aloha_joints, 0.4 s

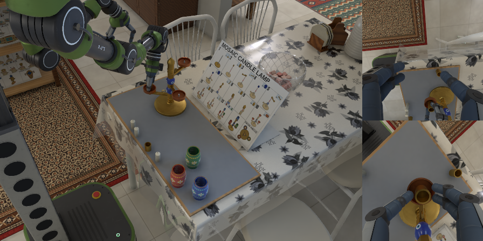R joints -38 39 39 -2 -111 -19, 499 131 893, -4 19 -98, 60 79 13, 34, tips 0 -26 146, 12 25 146, -12 25 147. L joints 24 -1 112 22 -77 147, 484 358 988, 0 0 -100, 98 -19 0, 66, tips 0 42 146, 12 -41 146, -12 -41 147. Torso joints 757. Base. Camera -51 -923 1892, 40 57 -72, 84 -54 3
[0.424, -0.021, 1.962, 0.390, -1.352, 2.560, 0.52, 0.000, 0.042, 0.146, 0.012, -0.041, 0.146, -0.012, -0.041, 0.147, -0.660, 0.679, 0.680, -0.033, -1.935, -0.328, 0.27, 0.000, -0.026, 0.146, 0.012, 0.025, 0.146, -0.012, 0.025, 0.147, 0.757, 0.000, 0.000, 0.000]

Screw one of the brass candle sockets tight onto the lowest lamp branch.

[0.423, -0.021, 1.964, 0.390, -1.352, 2.561, 0.52, 0.000, 0.042, 0.146, 0.012, -0.041, 0.146, -0.012, -0.041, 0.147, -0.750, 0.665, 0.707, -0.491, -1.694, -1.244, 0.27, 0.000, -0.026, 0.145, 0.012, 0.026, 0.147, -0.012, 0.025, 0.146, 0.757, 0.000, 0.000, 0.000]
